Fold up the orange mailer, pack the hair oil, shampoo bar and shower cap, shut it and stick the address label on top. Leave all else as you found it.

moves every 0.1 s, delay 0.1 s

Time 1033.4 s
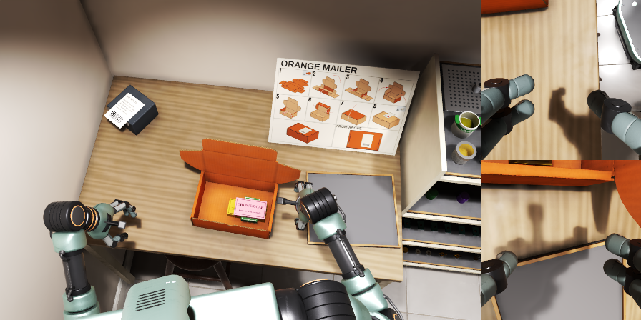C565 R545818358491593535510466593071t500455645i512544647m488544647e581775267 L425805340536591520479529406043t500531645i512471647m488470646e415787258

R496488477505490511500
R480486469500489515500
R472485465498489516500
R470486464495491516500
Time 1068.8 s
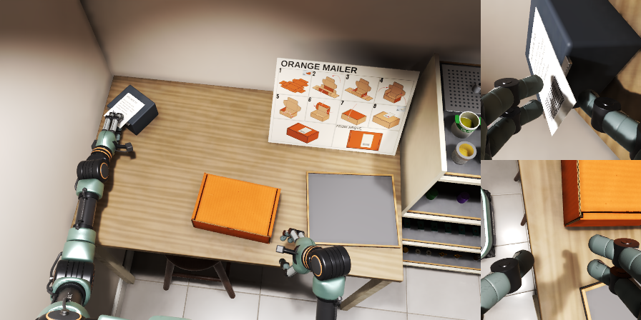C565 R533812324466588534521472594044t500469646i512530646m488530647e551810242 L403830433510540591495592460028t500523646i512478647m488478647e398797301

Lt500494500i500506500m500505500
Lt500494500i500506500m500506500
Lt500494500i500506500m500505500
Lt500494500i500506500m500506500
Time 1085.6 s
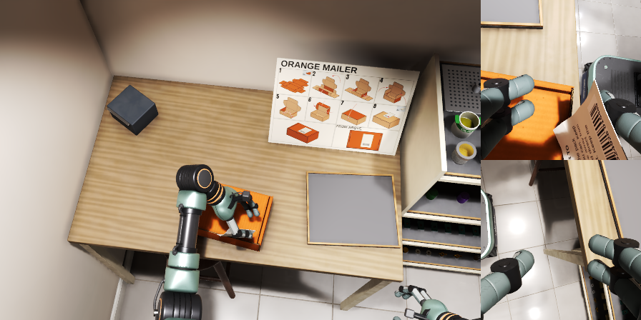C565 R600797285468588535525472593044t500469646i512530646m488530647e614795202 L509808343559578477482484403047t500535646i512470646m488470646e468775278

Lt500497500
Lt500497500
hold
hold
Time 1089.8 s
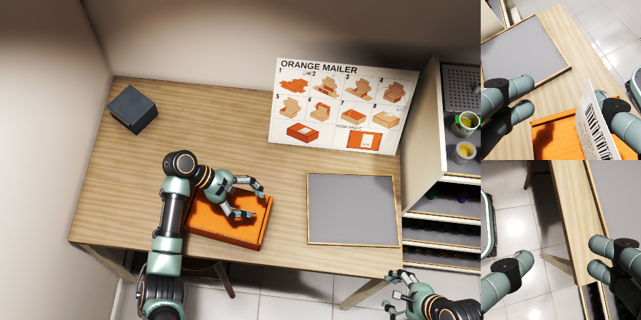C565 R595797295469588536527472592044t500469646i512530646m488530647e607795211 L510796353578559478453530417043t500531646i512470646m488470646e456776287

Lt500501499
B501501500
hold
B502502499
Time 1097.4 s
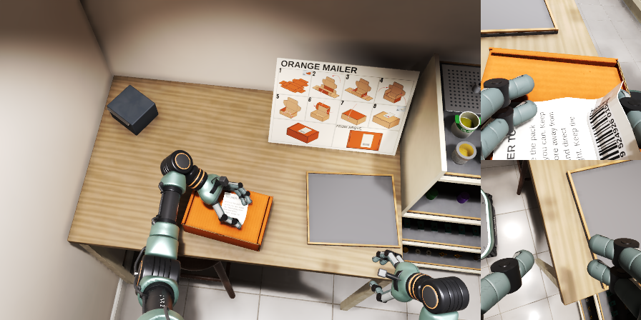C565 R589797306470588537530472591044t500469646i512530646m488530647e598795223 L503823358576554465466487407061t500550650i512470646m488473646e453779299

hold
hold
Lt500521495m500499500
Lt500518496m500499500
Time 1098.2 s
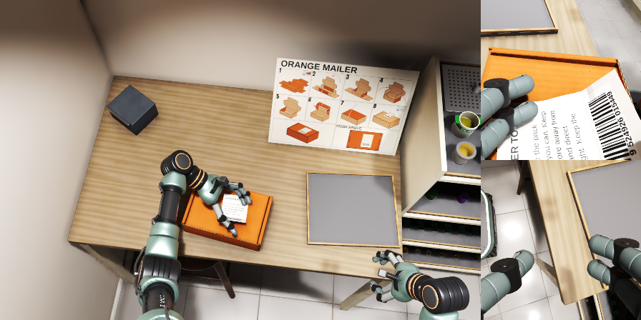C565 R589797306470588537530472591044t500469646i512530646m488530647e598795223 L503823357576554465466487407088t500577644i512470646m488474645e453780299

Lt500509496
Lt500510494
Lt500510494
Lm500499500
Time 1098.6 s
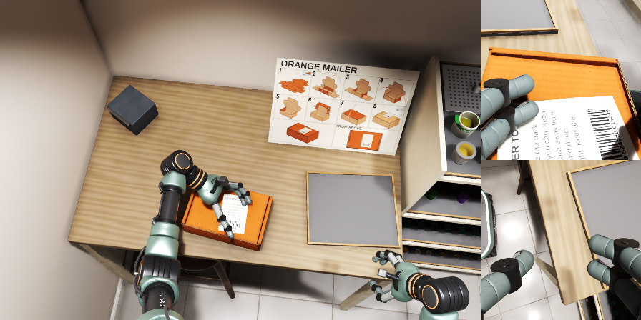C565 R589797306470588537530472591044t500469646i512530646m488530647e598795223 L503823358576554465467487407101t500590638i512470646m488474646e453780299

Lt500503498
Lt500499500
L499500498500500501500
L499495498502500503500
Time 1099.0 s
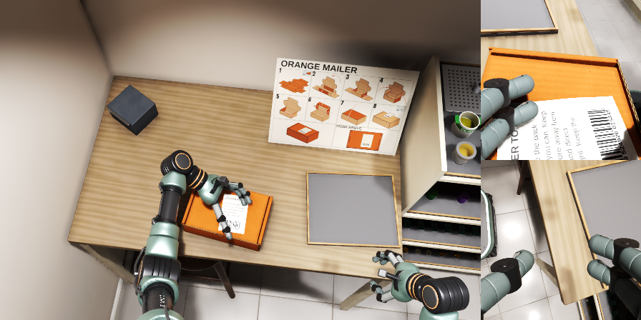C565 R589797306470588537530472591044t500469646i512530646m488530647e598795223 L503823357576555465467487407105t500594635i512470646m488474645e453780299

L500489498504499506500t500501500
R500499499 L501487498510498514500
L501490498515496522500
L502493499517495527500t500499500
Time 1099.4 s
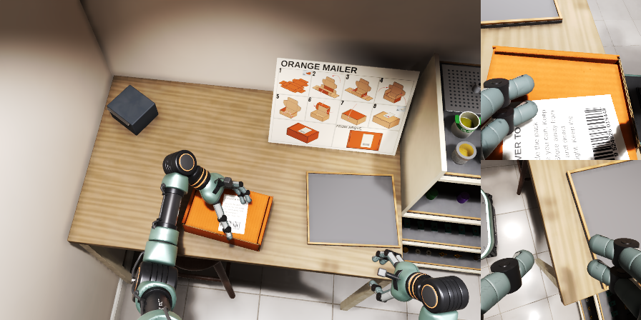C565 R589797307470588537530472591044t500469646i512530646m488530647e598795223 L503820357567569473470492405105t500594635i512470646m488473645e452782295

L503497500516494529500
L503500501513493529500
L502503502511493528500t500501500
L501505502508495527500
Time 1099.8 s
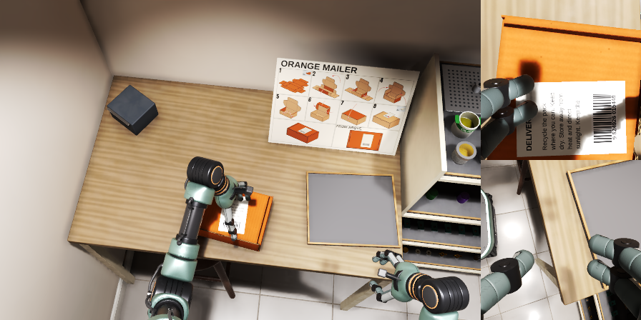C565 R589797307470588537530472591044t500469646i512530646m488530647e598795223 L503820359534594496481503402104t500593635i512470646m488473645e461788288

L501508502504496525500
L501510501501497521500t500499500
L500512500500499512500
L500511499
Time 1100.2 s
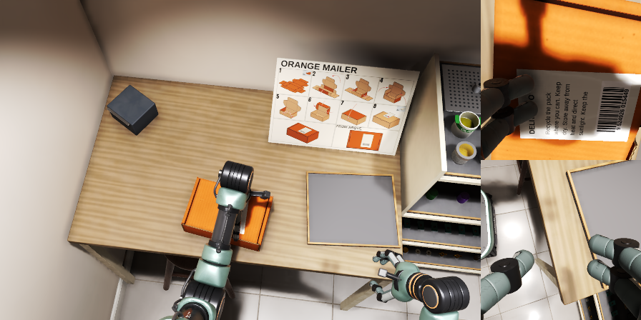C565 R589797307470588537530472591044t500469646i512530646m488530647e598795223 L503824360502600502486502401105t500594635i512470646m488473645e479789285

L499507499t500501500
L499501498
L499496498
L495492500t500499500
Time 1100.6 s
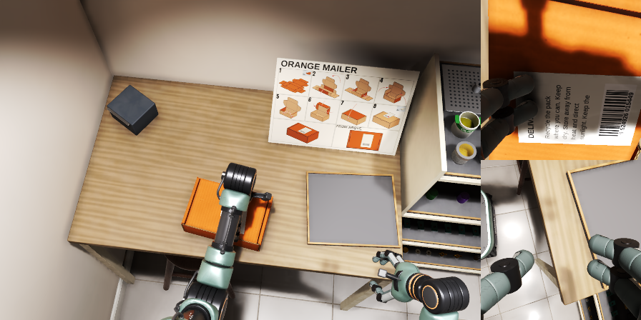C565 R589797306470588537530472591044t500469646i512530646m488530647e598795223 L502825360500600503486503401106t500594635i512470646m488473645e481789284

L480493503
L471498503
L479506502t500501500
L493509500
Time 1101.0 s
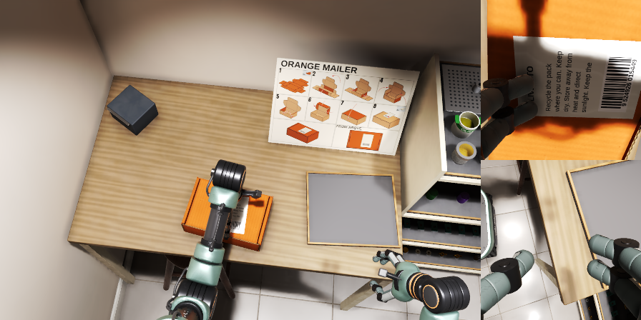C565 R589797307470588537530472591044t500469646i512530646m488530647e598795223 L494824361500600502485502401105t500593635i512470646m488473645e475789286

L500506499
L501501498t500499500
L501496498
L500492494500500500500
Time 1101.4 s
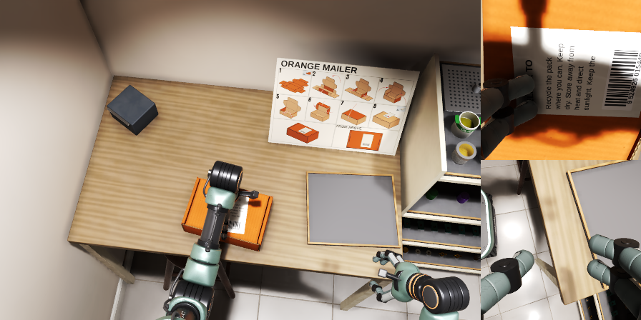C565 R589797306470588537530472591044t500469646i512530646m488530647e598795223 L494825361500600503486503401105t500594635i512470646m488473645e473789286

L497494482503500500500
L496500473505500500500t500501499
L497507481t500501500
L499509493
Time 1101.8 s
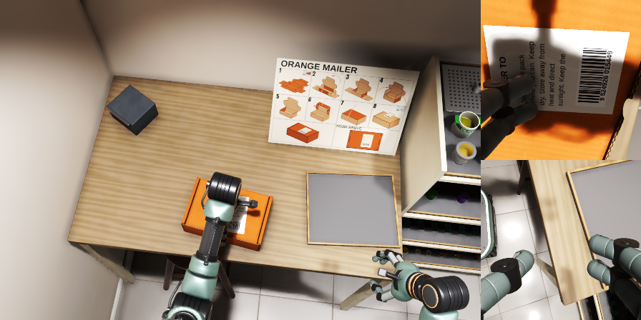C565 R589797307470588537530472591044t500469646i512530646m488530647e598795223 L493825354501600507486507401105t500594634i512470646m488473645e472792279

L500507500
L500501500
L500496499
L504492498t500499500
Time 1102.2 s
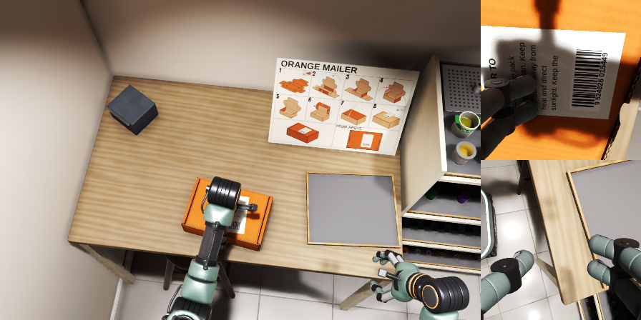C565 R589797307470588537530472591044t500469646i512530646m488530647e598795223 L493826353501600507486507401105t500594635i512471646m488473645e472793276

L519492497
L528497495
L520505496t500501499
L506509498
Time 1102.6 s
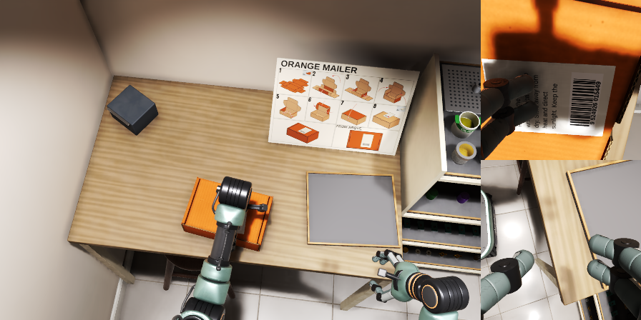C565 R589797307470588537530472591044t500469646i512530646m488530647e598795223 L501825352501600507486507401104t500593635i512470646m488473645e480792276

L499506499t500501500
L498501499500500499500
L499496499
L499492499t500499501
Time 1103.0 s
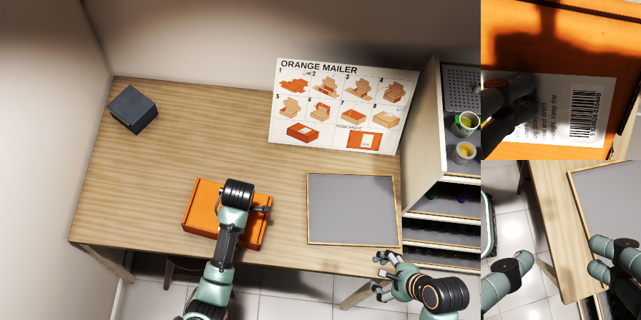C565 R589797306470588537530472591044t500469646i512530646m488530647e598795223 L501826352501600507486508401106t500595634i512471646m488473645e481792275

hold
L499496499
Lt500499500
L499499499
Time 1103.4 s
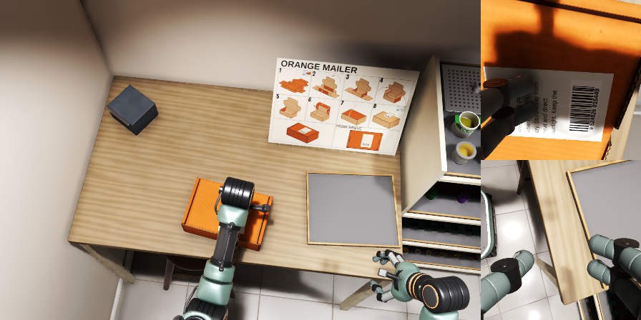C565 R589797307470588537530472591044t500469646i512530646m488530647e598795223 L501824352501600507486507401105t500594635i512470646m488473645e481792275

hold
Lt500501499
hold
hold
L497501484503500500500t500501500
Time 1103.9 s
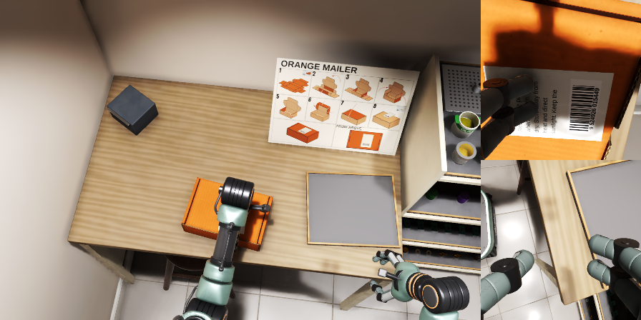C565 R589797307470588537530472591044t500469646i512530646m488530647e598795223 L501824352501600507486507401105t500594635i512470646m488473645e481792275

L495503472505500499500
L496506477504500499500
L498509490t500499501
L500508499
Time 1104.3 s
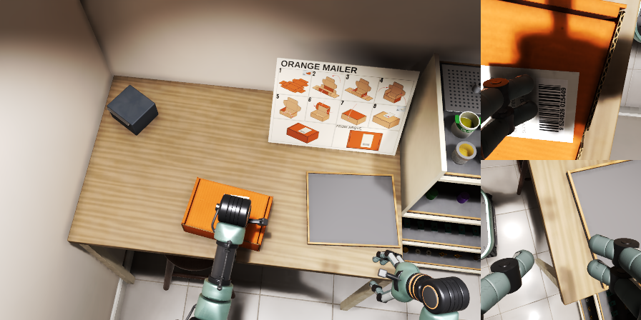C565 R589797306470588537530472591044t500469646i512530646m488530647e598795223 L500826344502599512486512402106t500595635i512470646m488473645e480794265

L500503501
L500498500
L497493500i500498501
L483492502i500499501
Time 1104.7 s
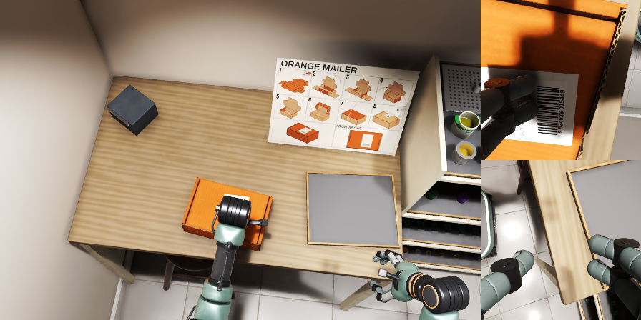C565 R589797307470588537530472591044t500469646i512530646m488530647e598795223 L500826344502599512486512402104t500594635i512471646m488474645e480795264

L471496503
L477504502
L490509501
L499508499
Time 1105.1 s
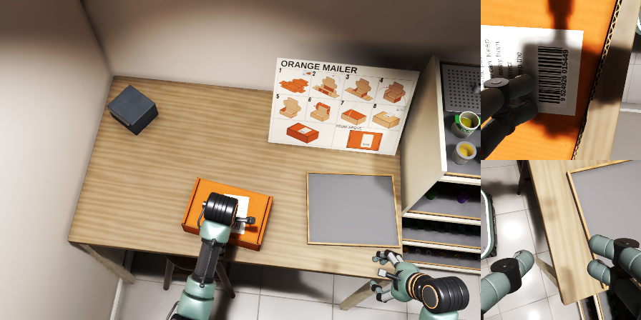C565 R588797307470588537530472591044t500469646i512530646m488530647e598795223 L491826346502599512486512402105t500594635i512470647m488473645e470795267

L501503498
L501498498
L500493496
L497493485502500500500
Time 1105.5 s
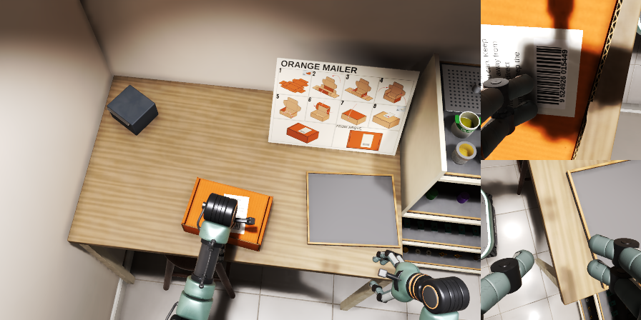C565 R589797307470588537530472591044t500469646i512530646m488530647e598795223 L492826346502599512486512402105t500594635i512470647m488473645e469795266

L495498473504500500500
L496505477
L499510490
L500508499
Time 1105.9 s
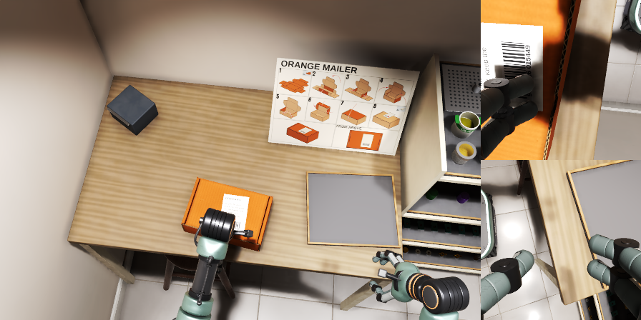C565 R589797306470588537530472591044t500469646i512530646m488530647e598795223 L490827338502599516486516402105t500594635i512470647m488473645e468796257

L500503501
L500498500
L502493499
L516492497i500499500
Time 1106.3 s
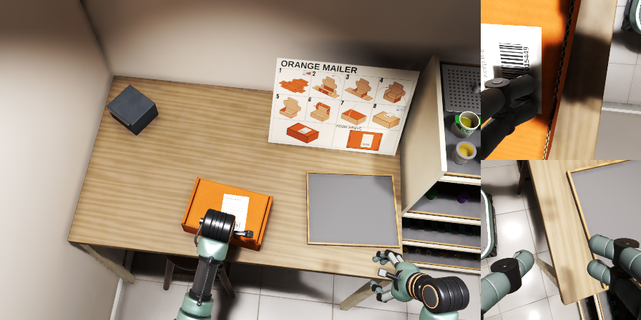C565 R589797307470588537530472591044t500469646i512530646m488530647e598795223 L490827338502599516486516402104t500594635i512471646m488473645e468796257

L528496495
L523504495
L509509497
L500507499
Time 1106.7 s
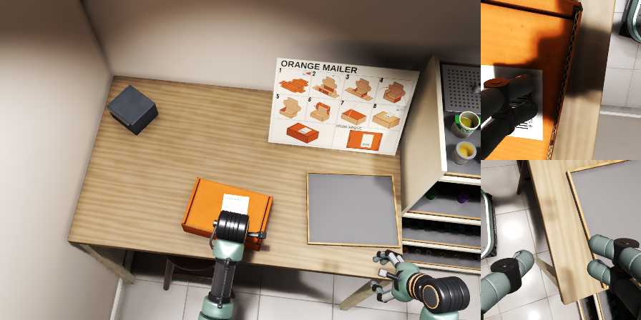C565 R589797306469588537530472591044t500469646i512530646m488530647e598795223 L499827337502599515486516402105t500594635i512470646m488473645e481795255

L497504499
hold
L498503499499500500500
hold
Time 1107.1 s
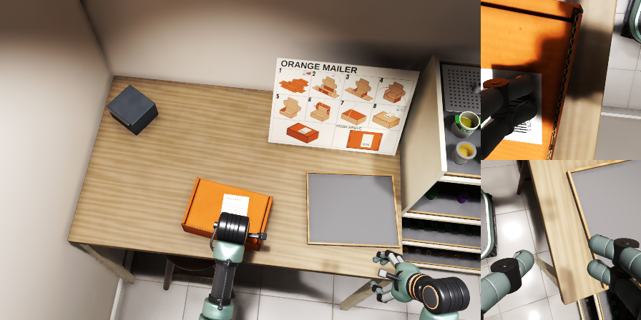C565 R589797306470588537530472591044t500469646i512530646m488530647e598795223 L499827337502599517486517402105t500594635i512471645m488473645e482795254

hold
L498495499
L497486500500500500500
L489473506504500499500
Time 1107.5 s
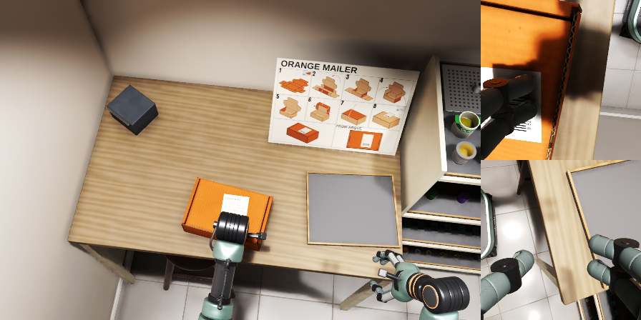C565 R589797307469588537530472591044t500469646i512530646m488530647e598795223 L499826337502599516486516402105t500594635i512470646m488473645e481795254

L479465510508500498500
L476469511507500498500
L486486506
hold
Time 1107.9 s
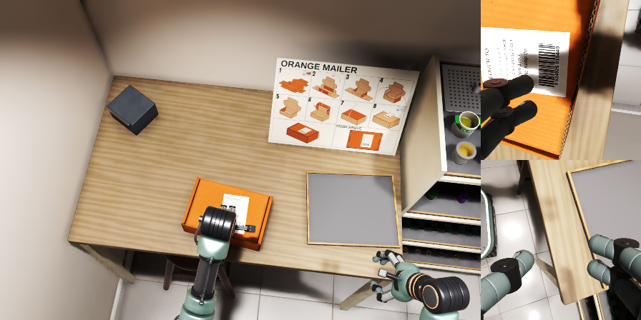C565 R589797306470588537530472591044t500469646i512530646m488530647e598795223 L491814341504597525486525404105t500594635i512470646m488473645e471796259

hold
L501499499
hold
hold
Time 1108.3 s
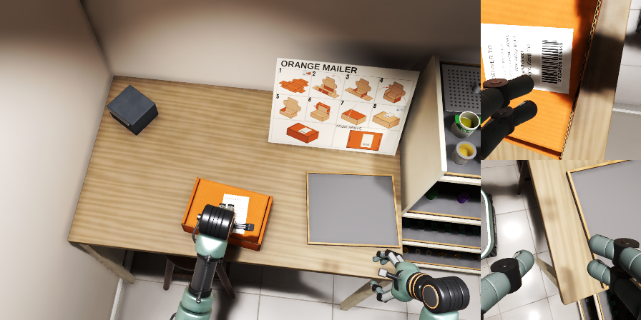C565 R589797307469588537530472591044t500469646i512530646m488530647e598795223 L491814341504597524486525404105t500594635i512470646m488473645e469796260

L484489509503501500500
L468479518505501500500
L459478523506501499500
L460483522505501498500
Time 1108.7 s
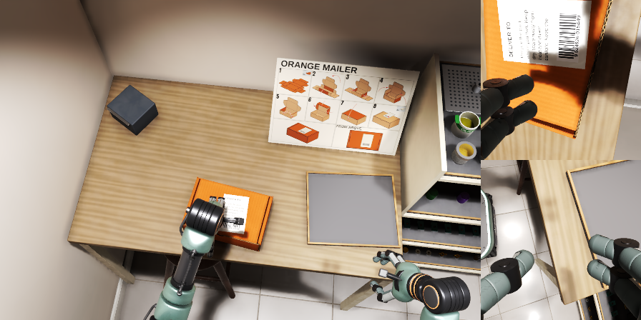C565 R589797307469588537530472591044t500469646i512530646m488530647e598795223 L483809346504596529485529406105t500594635i512470646m488473645e456794266

L462485520504500498500
L466487519503499498500
L473490515502498498500
L485494508501499498500
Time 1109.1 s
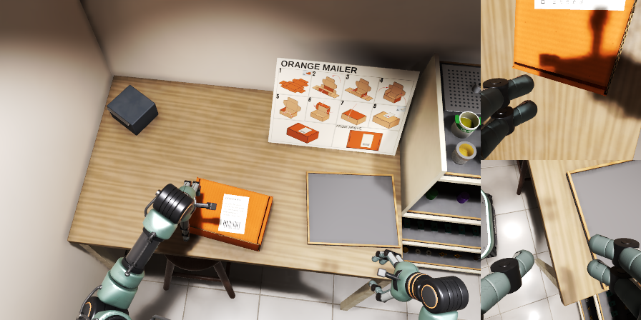C565 R588797307470588537530472591044t500469646i512530646m488530647e598795223 L467803356507594534486535407105t500594635i512470646m488473645e424779274

L496498501501500499500
hold
hold
hold
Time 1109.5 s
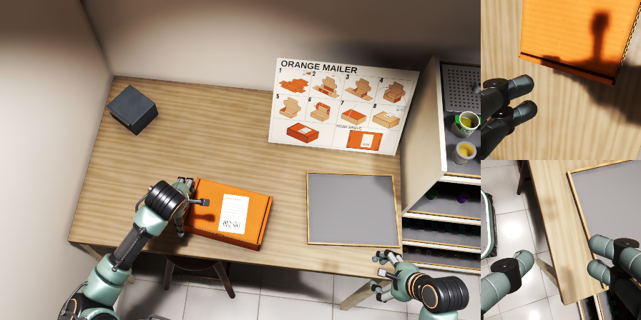C565 R589797307470588537530472591044t500469646i512530646m488530647e598795223 L465802357508593535487536407105t500594635i512470646m488473645e416772275

hold
L501499498
hold
hold
hold
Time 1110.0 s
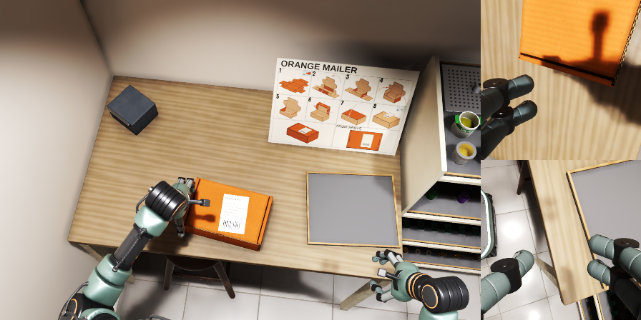C565 R589797307470588537530472591044t500469646i512530646m488530647e598795223 L465802357508593535487536407105t500594635i512470646m488473645e417773275

hold
hold
hold
hold
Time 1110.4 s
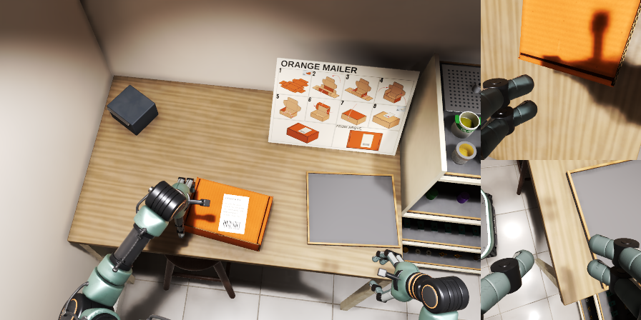C565 R589797307470588537530472591044t500469646i512530646m488530647e598795223 L465802357508593535487536407105t500594635i512470646m488473645e417773275

hold
hold
hold
hold
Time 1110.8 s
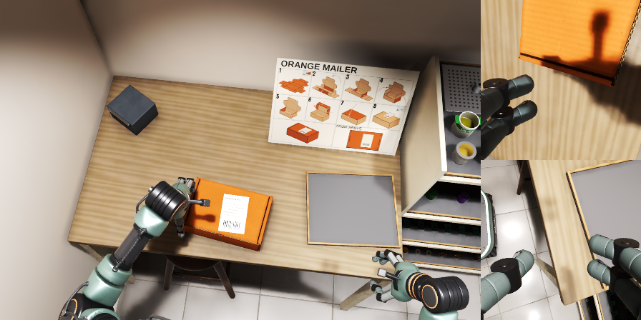C565 R589797307470588537530472591044t500469646i512530646m488530647e598795223 L465802357508593535487536407105t500594635i512470646m488473645e417773275

done
